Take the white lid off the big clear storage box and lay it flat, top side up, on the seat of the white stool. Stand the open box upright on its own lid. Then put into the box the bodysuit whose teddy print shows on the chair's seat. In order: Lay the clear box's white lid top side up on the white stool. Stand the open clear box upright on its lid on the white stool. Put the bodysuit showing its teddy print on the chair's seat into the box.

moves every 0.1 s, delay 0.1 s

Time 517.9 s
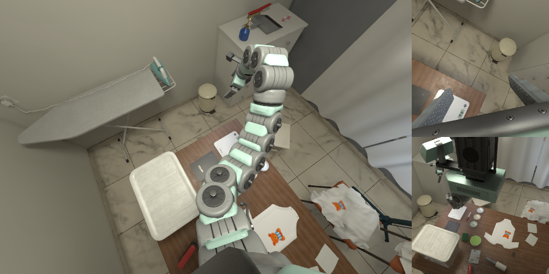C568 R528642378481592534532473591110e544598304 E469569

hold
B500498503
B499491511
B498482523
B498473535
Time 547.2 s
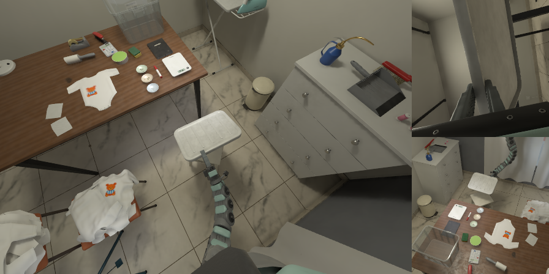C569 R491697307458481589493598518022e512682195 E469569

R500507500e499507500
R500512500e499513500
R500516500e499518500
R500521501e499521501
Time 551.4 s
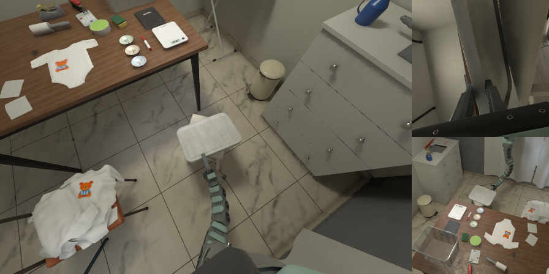C569 R492713305464483592495599516023e509686199 E469569

R501521499495501497500
R500520499495501497500
R500518500494500497500
R500517499495500497500
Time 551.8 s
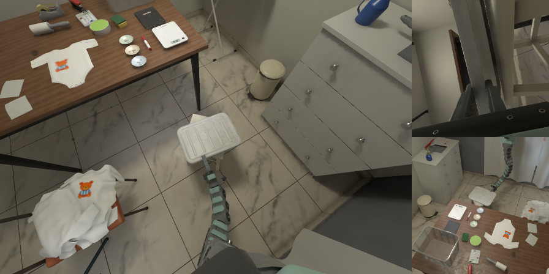C569 R492721304464489593497599510023e510687201 E469569

R501515498496500498500
R500511499497500498500
R500507500498500498523
R500503500
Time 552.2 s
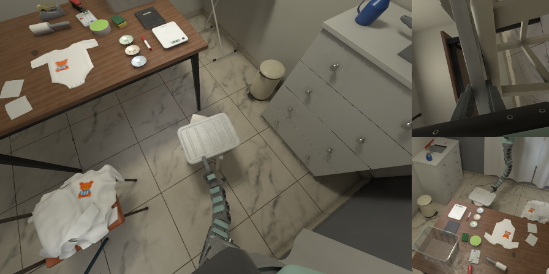C568 R492727304463495593499600505023e512687202 E469569

hold
hold
hold
hold
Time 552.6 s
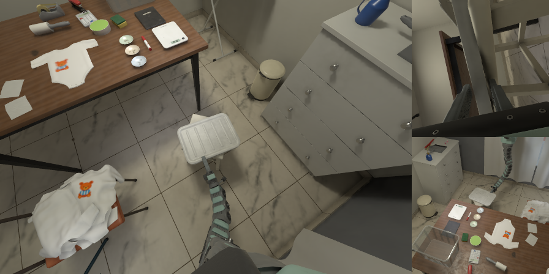C568 R492728304463496593500600505041e512687202 E469569

R500501499499501500514
R502501496
R503501492500500500500
R505501486
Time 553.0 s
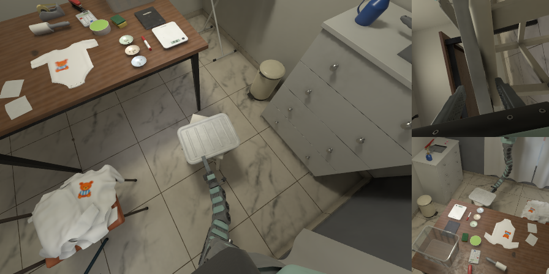C568 R493728303464496593500600504060e511687201 E469569

R507501482
R508501479
R508501480
R506500486
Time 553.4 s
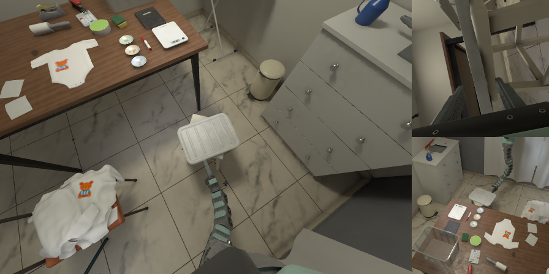C569 R495728296464497593500600504060e513686196 E469569

R504500491
R502500496
hold
hold
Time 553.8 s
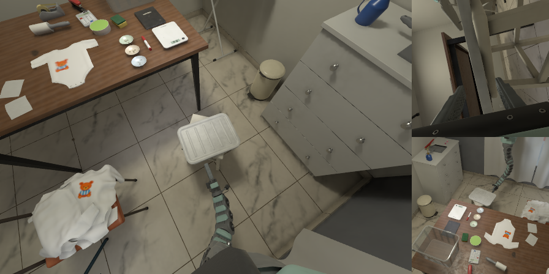C568 R497728292464496593500600504060e514686193 E469569

R500500500
hold
R501496499500500500503
R501489499e494495492
R501480497
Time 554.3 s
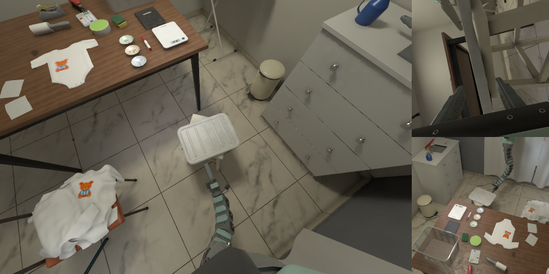C568 R497728292464496593500600504060e514686192 E469569

R501469496500501499500
R502461501500502498503
R504457511499504497500
R504458525499507495500
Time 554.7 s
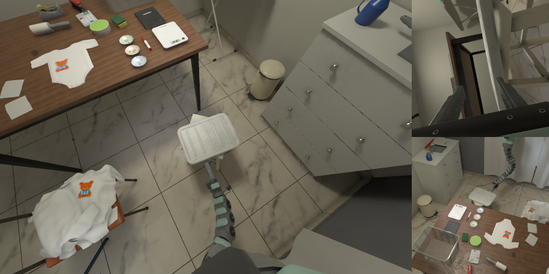C569 R498716291465498593502600503063e511680184 E469569

R505462536499509493500
R505466543499511492500
R506467547498512491500
R506468547497512491500
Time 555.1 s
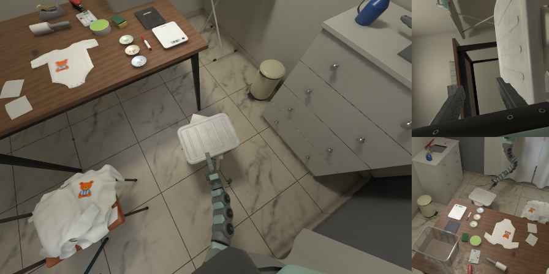C569 R500700305475503597512599500063e509675184 E469569

R506467546497512491500
R505466546497513491500
R503465546496513491500
R501463545496513491500
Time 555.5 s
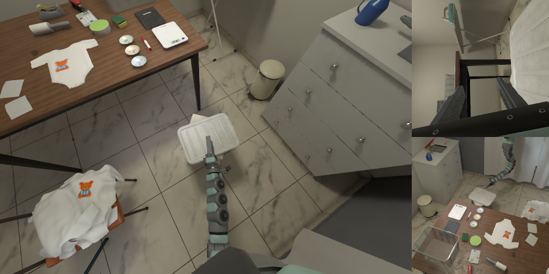C569 R503686324491509599524597493063e512673196 E469569

R500464543495513492500
R498463543495512492500
R497463542493511492500
R498462542492510492500e488481570
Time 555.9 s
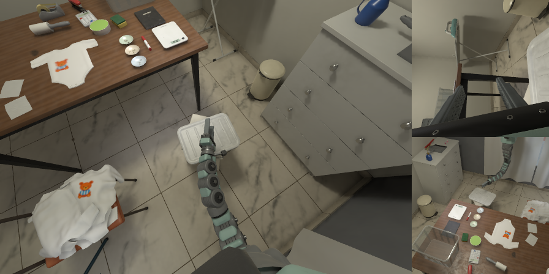C568 R503670342509515598533593483063e519670220 E469569

R498462541492509492500
R500462540491508493500
R502460539490507493500
R503459539490506493500
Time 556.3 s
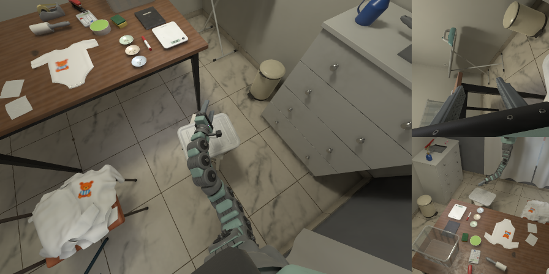C568 R503655359523525594540586468063e514660248 E469569

R503459539490506493500
R504459538490505493500e478458561
R505458538489504494500e478455558
R506458537489504494500e479451555
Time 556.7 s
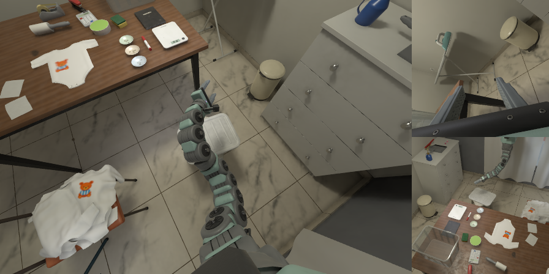C568 R504638375533535588545576453063e507644274 E469569

R507458536489504494500e480447551
R506455533488503494500e478443547
R507455530487502495500
R507455526487502496500
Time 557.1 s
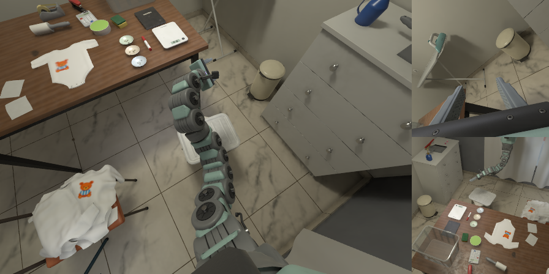C568 R507620390540545580548563440063e498623296 E469569

R507457518488502497500
R506460512488501498500e476436520
R507464506488501499500
R508467500488501500500
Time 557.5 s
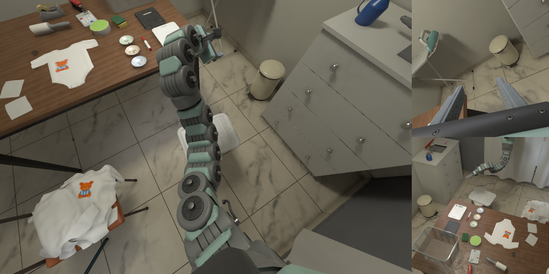C568 R509602399544557569550549428063e488597309 E469569

R507469498488500500500
R508468495488499501500
R508466492488499501500
R508469491490499501500e489445504
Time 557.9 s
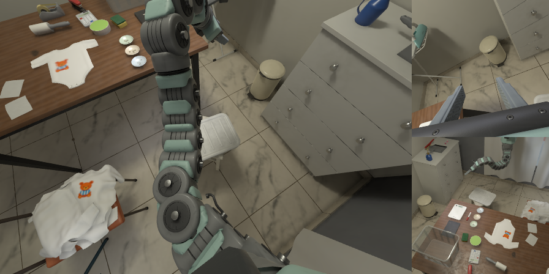C568 R513588398544568559549536421063e478572313 E469569

R505476493494499500500
R504488495497499500500
Re495486495
R500499499
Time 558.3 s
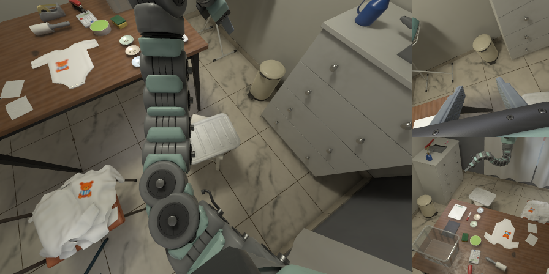C568 R515579395542574552550529418063e476556314 E469569

hold
hold
hold
hold
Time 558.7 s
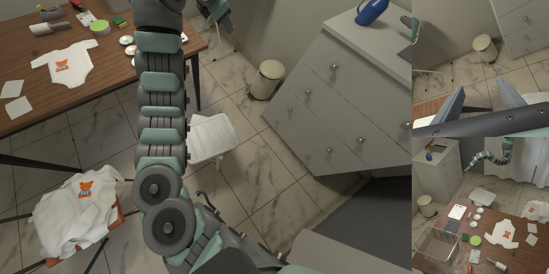C568 R515578395542574552550529418063e474554312 E469569

R499501501
hold
hold
hold
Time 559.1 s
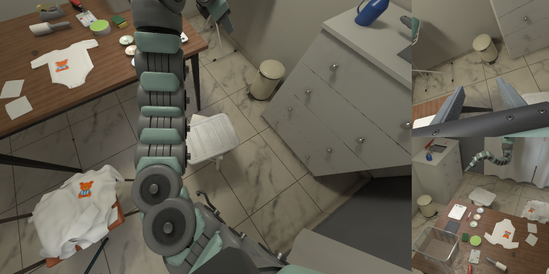C568 R515579395542574552550529418063e474554312 E469569

E500496
E500476
E499445
E498412
E498390
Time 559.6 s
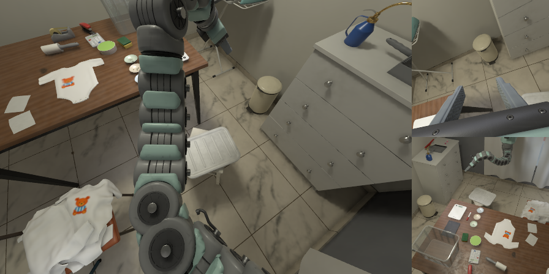C561 R515580393542574552550529419063e474556310 E468561

E498385
E498399
E499430
hold
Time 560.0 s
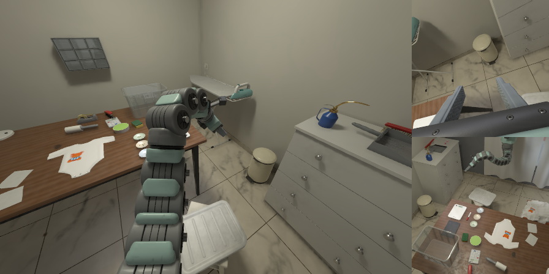C534 R514589386542574552551529419063e474565303 E468534

hold
hold
hold
hold
hold
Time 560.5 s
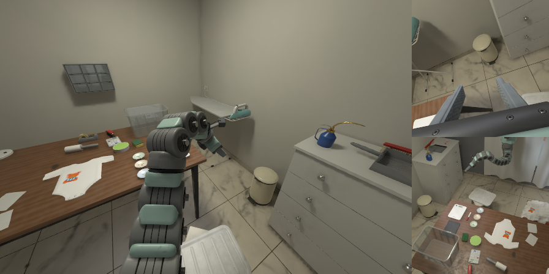C529 R515591386542574552551529419063e474567303 E468529

hold
B502500500
B505501500
B510502500
R499500501 B516503500
B521503500
